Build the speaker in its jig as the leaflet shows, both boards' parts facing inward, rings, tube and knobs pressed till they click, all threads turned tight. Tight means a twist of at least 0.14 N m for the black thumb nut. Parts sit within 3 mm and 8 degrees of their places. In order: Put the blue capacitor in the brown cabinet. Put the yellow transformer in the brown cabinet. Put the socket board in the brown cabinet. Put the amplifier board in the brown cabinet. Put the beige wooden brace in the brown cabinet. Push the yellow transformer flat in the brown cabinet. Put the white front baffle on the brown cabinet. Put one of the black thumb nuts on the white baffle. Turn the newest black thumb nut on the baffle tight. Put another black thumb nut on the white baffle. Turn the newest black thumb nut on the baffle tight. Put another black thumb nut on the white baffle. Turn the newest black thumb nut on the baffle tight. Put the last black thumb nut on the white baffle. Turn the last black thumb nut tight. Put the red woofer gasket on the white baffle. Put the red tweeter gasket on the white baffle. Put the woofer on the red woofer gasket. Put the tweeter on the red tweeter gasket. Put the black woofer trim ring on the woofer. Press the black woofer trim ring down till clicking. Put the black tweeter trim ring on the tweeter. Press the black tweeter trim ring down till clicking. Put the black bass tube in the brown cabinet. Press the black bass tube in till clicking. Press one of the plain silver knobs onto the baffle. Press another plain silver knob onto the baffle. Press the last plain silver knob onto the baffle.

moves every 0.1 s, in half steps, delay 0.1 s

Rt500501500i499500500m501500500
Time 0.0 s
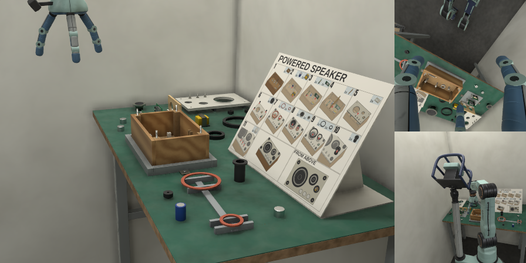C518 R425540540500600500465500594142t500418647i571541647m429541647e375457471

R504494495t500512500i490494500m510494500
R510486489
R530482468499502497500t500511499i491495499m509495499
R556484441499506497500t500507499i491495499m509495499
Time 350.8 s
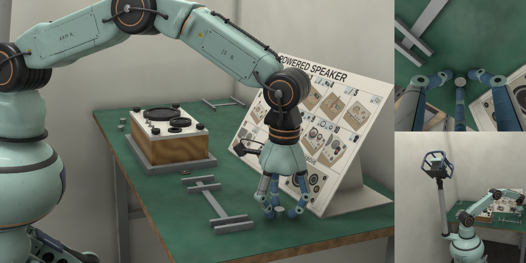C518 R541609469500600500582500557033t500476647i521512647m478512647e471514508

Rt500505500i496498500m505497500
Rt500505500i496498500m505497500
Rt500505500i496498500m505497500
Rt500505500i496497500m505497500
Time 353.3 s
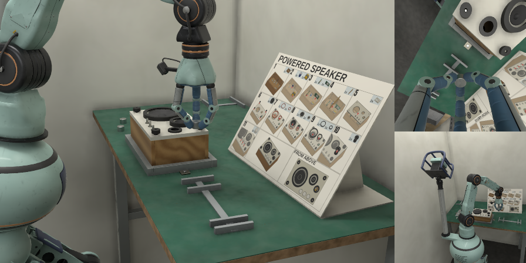C518 R494576516501600499589499546015t500485646i514507645m487508646e424462542

R408508588501506503500
R420514579501504503500
R440518561
R465520535501502503500
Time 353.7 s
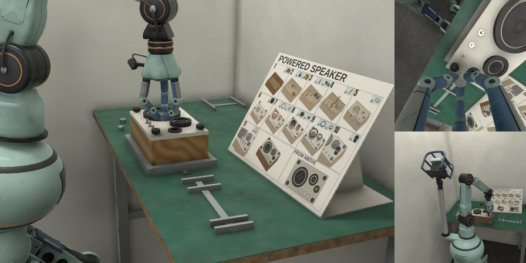C518 R475578534501600499590499543015t500485646i514507645m487508646e409458546

R484516516
hold
R499502502502500501500i479491487m522486485
hold
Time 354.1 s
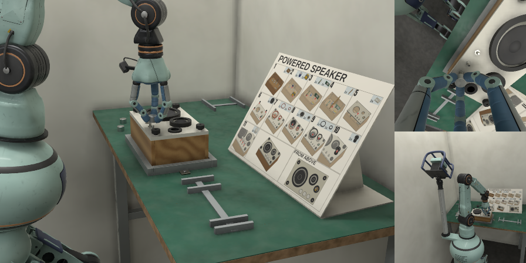C518 R472580537501600499591500542015t500485646i514507645m487508646e409458546

hold
R500500500
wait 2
R500502500
R500508500
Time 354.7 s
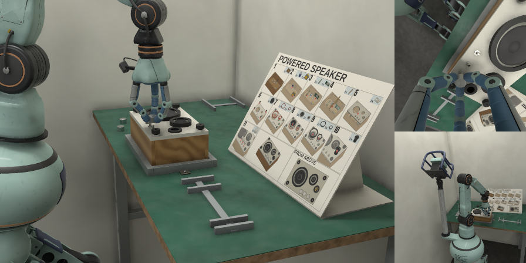C518 R472580537500600500591500542015t500485646i513508645m486507646e409458546

R499512502
R499512502
R500510500
R500510500
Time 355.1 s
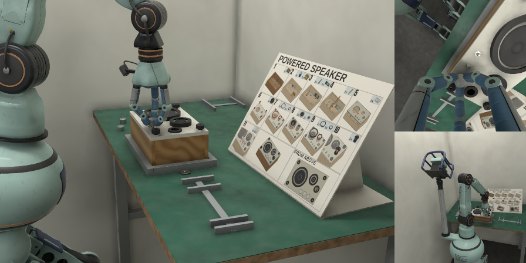C518 R472583537500600500591500542015t500485646i513508645m486507646e411459546

R500508500
hold
hold
hold
R500504500
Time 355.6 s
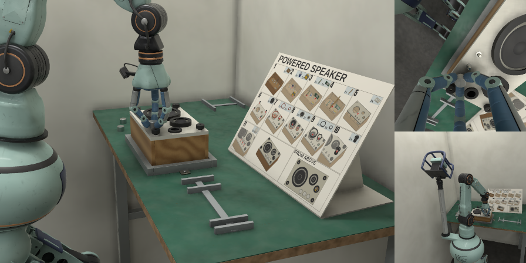C518 R472584537500600500591500542015t500485646i513508645m486507646e412459546

R500508500
R500512500
R500512500
R500512500i480491488m523487485
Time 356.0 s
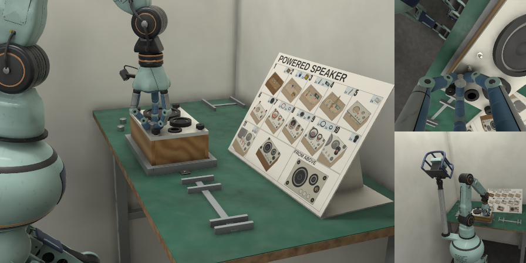C518 R472585537501600500591499542014t500485646i513508645m486507646e413459546

R500516500
R500520500500500500500
R500520500i480488488m522488486
R502500501
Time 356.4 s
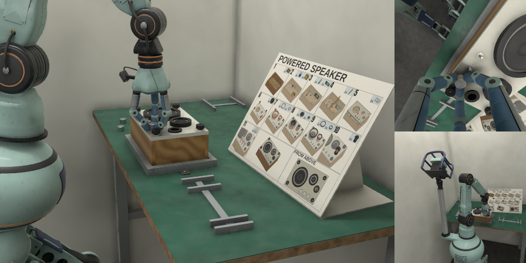C518 R472586537501600500591499542014t500486645i513508645m486507646e414459546

R500500500
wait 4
R500500500
hold
hold
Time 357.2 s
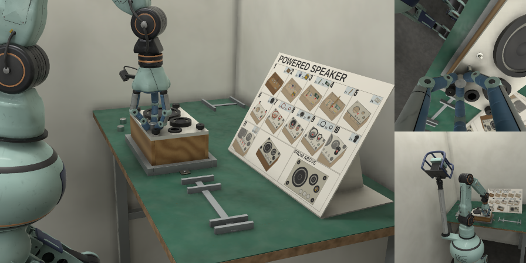C518 R472586537501600500591499542015t500485645i514507645m486508646e413459546

hold
R500502500t500514493i482490489m520489488
R500500500t500506497i492496496m509495496
R500488500t500499500i501500500m499500500
R501472504500498500500t500497500i502501500m498501500
R502460526500490500500t500496500i504502500m497502500
R500460552500480500500t500492500i507504500m493505499
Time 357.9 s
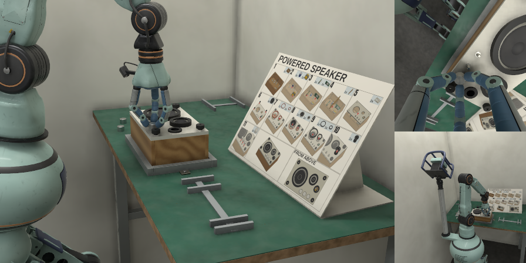C518 R472581540501600500589499545020t500482646i515508645m484509646e409458546

R489472585500466500500i507504501
R474484611500454500500i505503501m495503500
R458494617500444500500i503502501
R449500612502440501500t500499500
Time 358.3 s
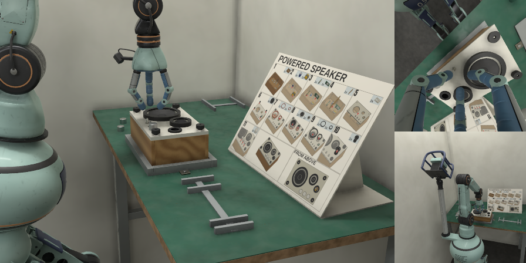C518 R469577558501600499574500567035t500475646i522512646m477513646e404457546

R442504607501440503500
R439508604501438503500
R435514603503436503500
R434522599503436503500
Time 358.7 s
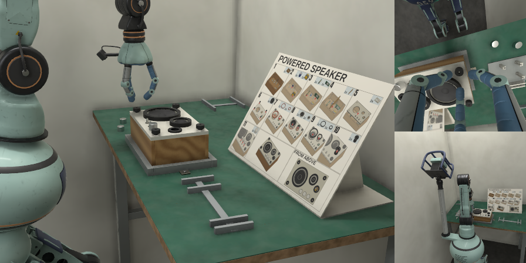C518 R455578584501600499532501595036t500474646i523513647m477513646e404457544

R433536596501438503500
R438552587501442503500
R453574567503450503500
R469588544504458501500
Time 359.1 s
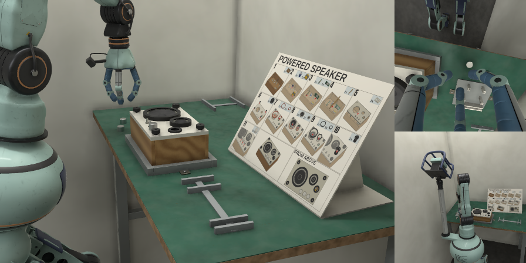C518 R442589603501600499489501599036t500474646i523513647m477513646e413460555

R484574522504472501500
R496548507502484501500
R498526499502492501500
hold
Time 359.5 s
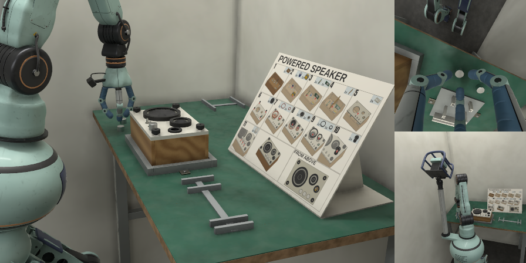C518 R440600606500600499475501597036t500474646i523513647m477513646e419463564

R500502500
hold
hold
R504516499
R508532501
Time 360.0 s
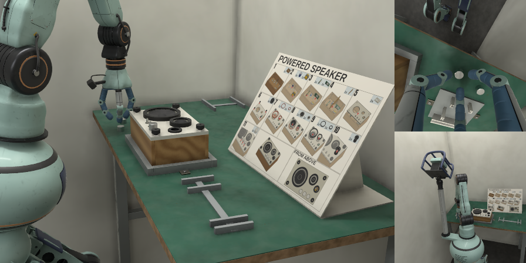C518 R440601606500600500474500597036t500474646i523513647m477513646e420464566

R508538502
R502536501
R500522500500500500500
hold
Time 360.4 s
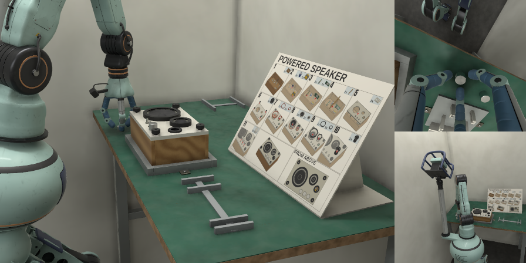C518 R441609606500600500474500597036t500474646i523513647m477513646e425468572

hold
hold
Rt500504500i495498500m504498500
hold
Rt500504500i495497500m504498500
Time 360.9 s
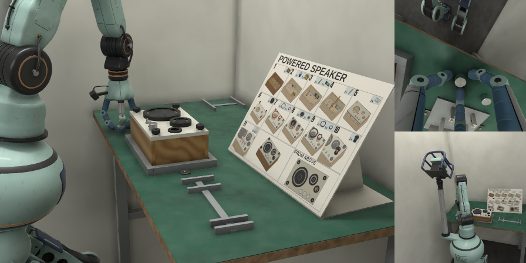C518 R441609606500600500474500597033t500476646i521512647m478512647e425468572

Rt500504500i495497500m504498500
Rt500504500i495497500m504498500
Rt500504500i495497500m504498500
Rt500504500i495497500m504498500
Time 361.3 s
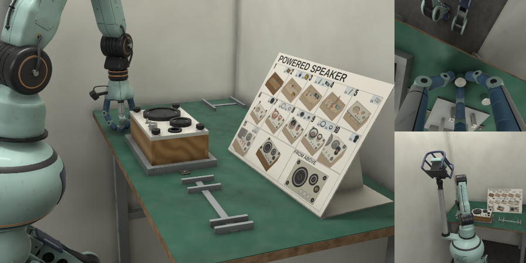C518 R441609606500600500474500597023t500480646i516509647m482510647e425468572

Rt500504500i495497499m504498500
Rt500502499i495497497m504498498
Rt500509496i487492492m512493493
Rt500515492i479488486m520488487
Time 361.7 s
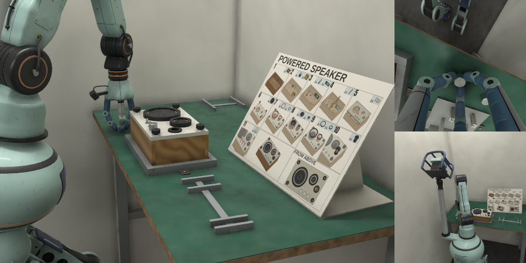C518 R441609606500600500474500597018t500483647i514508647m484509647e425468572

Rt500518491i478487485m522487486
R500492500t500517491
R500478500500502500500m521489487
R501454498500510500500
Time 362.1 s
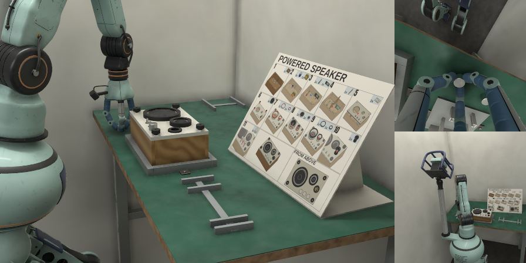C518 R441608606500600500474500597015t500483646i511507646m486508646e424468571

R502424492500522500500i480487487
R509406478500534500500
R520406458500544500500
R531418437499550502500
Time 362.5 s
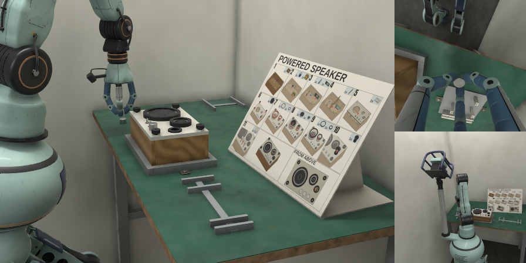C518 R442593604500600500489500599015t500484646i511507646m486508646e415461559

R539436420497554501500
R542456409498556499500
R546470404498558499500
R547480402498558499500
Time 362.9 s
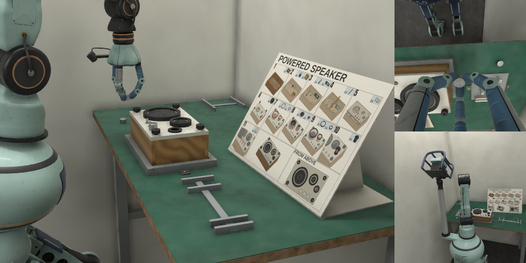C518 R451578585500600501534499594015t500484646i511507646m486508646e401457542

R548488398498558499500
R549494396498556499500
R549500394497554501500
R547506400496548501500t500517491i481486487m520488487
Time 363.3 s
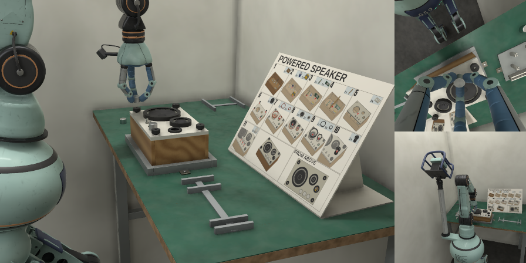C518 R461575563500600502570499572015t500484646i511507646m486508646e398456545

R544512409496538499500
R531518430496528499500
R517520459496516499500
R508518482498508499500
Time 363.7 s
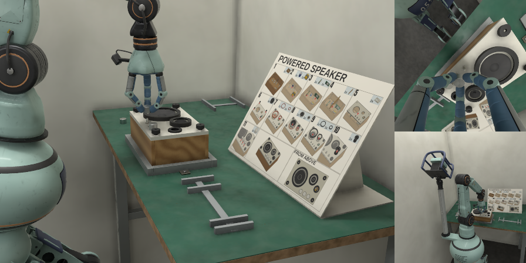C518 R469578546500600501586500552015t500483646i512507646m486508646e405457547

hold
R501504498498502499500
hold
hold
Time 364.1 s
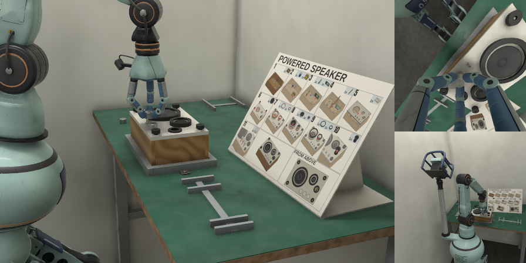C518 R469580544500600500587500550015t500483646i512507646m486508646e406458547

hold
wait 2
R502500501
R503502503500498500500
R503506503
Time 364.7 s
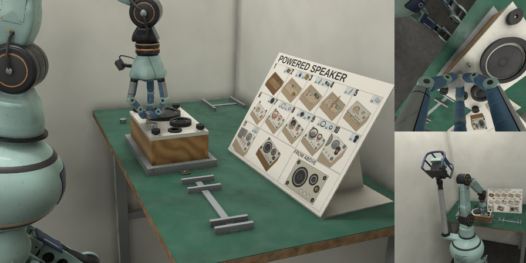C518 R470580545500600500587500550015t500483646i512507646m486508646e407458547

R502508501t500518490i482485487
R500510500502500501500
R500512500
R500512500
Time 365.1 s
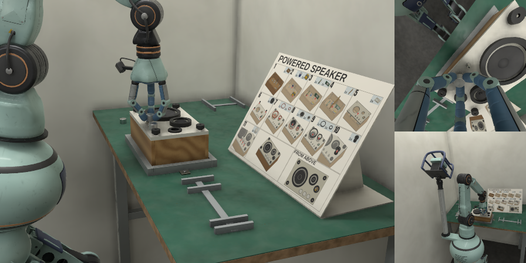C518 R470582545500600501587500550015t500484646i512507646m486508646e408458547

R500510500
R500506500
Rm519487488
hold
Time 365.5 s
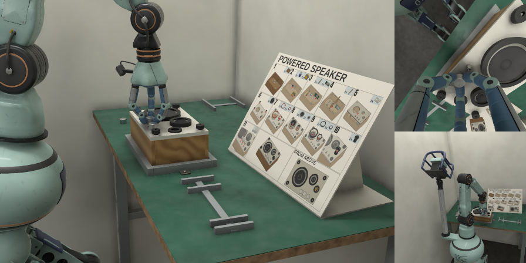C518 R470584545500600501587500550015t500484646i512507646m486508646e410458547

hold
R500502500
R500506500
R500510500
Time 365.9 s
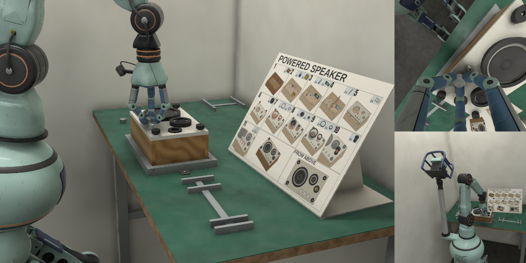C518 R470584545500600501587500550015t500483646i512507646m486508646e410458547

R500512500
R500512500
R498514499
R498518499
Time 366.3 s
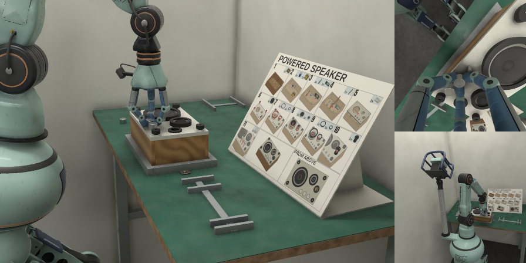C518 R470586545500600501587499550014t500484646i512506646m486508645e412459547

R500520500
R500518500t500516492i479488486m520488488
R500500500
hold
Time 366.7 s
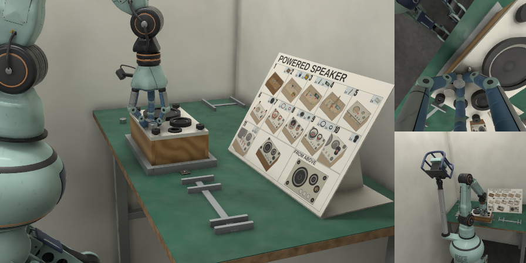C518 R470586545500600501586500550014t500483645i512507646m487508645e412459547

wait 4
R500500500
hold
hold
hold
R500502500t500512494i485491491m514491491
R500500500t500504499i495497498m504497498
R498486499t500499500i501501500m499501500
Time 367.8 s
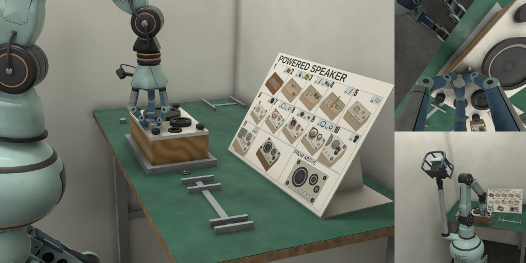C518 R470586545500600501586500550015t500482646i512507646m486508646e412459547

R501472503t500497500i503502500m497502500
R511460518500494500500t500495499i505503499m496502499
R521456540500486500500t500491500i510505500m492504500
R523470577500474500500t500494501m493503501
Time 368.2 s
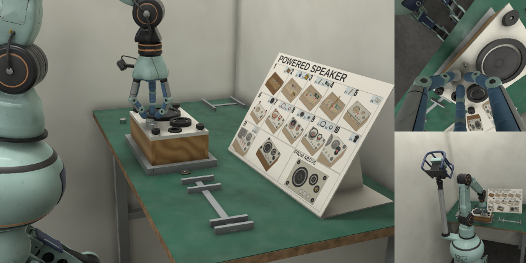C518 R472578549500600501584500554026t500477646i517510646m482511645e407458547

R517482611500462500500i506503501
R497490625500454500500
R476496625502450501500m499501500
R457500619502448501500
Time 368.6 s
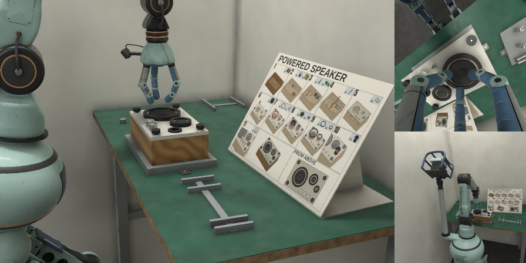C518 R473575571500600499566500575036t500474647i523513647m478513646e409458547

R446502615502446501500
R438506608502444501500
R432510604502444501500
R427516600503444503500
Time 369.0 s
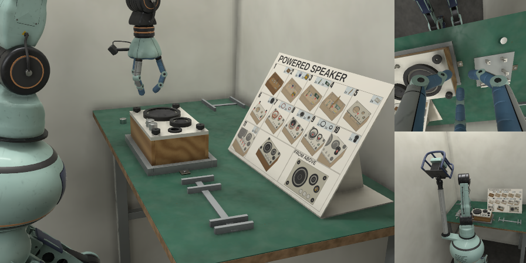C518 R459576598501600499525501597037t500474647i523513647m477513646e411459551

R424524599503444503500
R425540594501448503500
R430556587502452501500
R445578566501456503500
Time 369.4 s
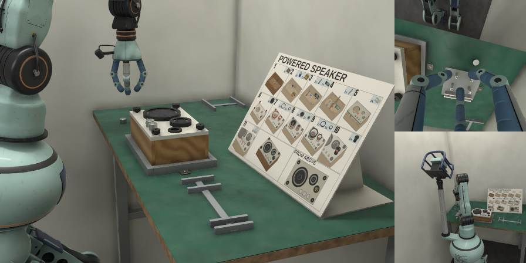C518 R446583617500600499491501600037t500474647i523513647m477513646e415461559

R465590543503464503500
R484574522504476501500
R494550506502486501500
R498526499
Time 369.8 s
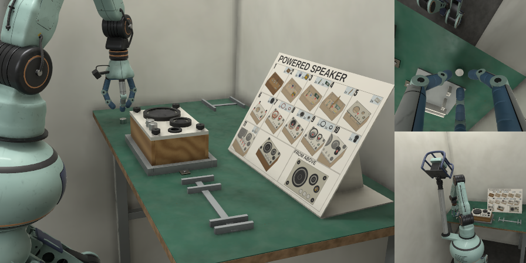C518 R439600625500600499467501594037t500474647i523513647m477513646e421468576

R501510498502498501500
hold
hold
hold
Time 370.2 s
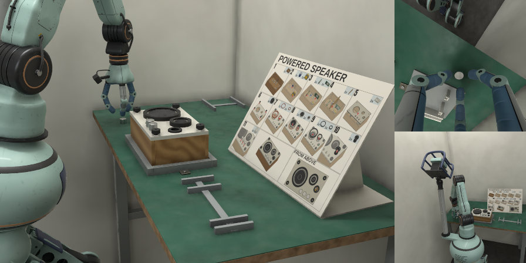C518 R439601625500600500466500594037t500474647i523513647m477513646e421469576

R504516501
R508530502
R508536502
R504534501
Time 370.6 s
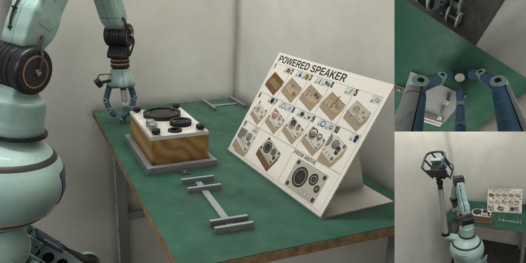C518 R440606625499600500466500594037t500474647i523513647m477513646e424471580

R500522500
hold
hold
hold
Rt500506500i495498500m504498501
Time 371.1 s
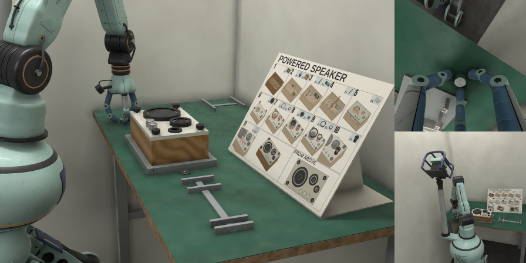C518 R440609625500600500466500594037t500474647i523513647m477513646e425473582

hold
Rt500506500i495497500m504498500
Rt500506500i495497500m505497500
Rt500506500i495497500m505497500
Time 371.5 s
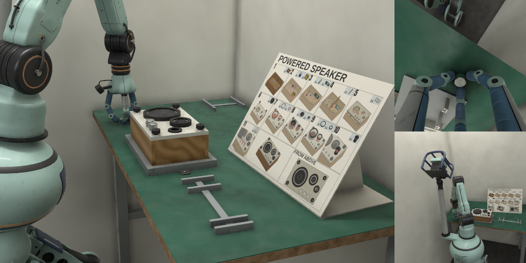C518 R440609625500600500466500594026t500480647i518511647m481512647e425473582

Rt500506500i495497500m505497500
Rt500506500i495497500m505497500
Rt500504498i495497497m506496497
Rt500511494i486492492m514492492
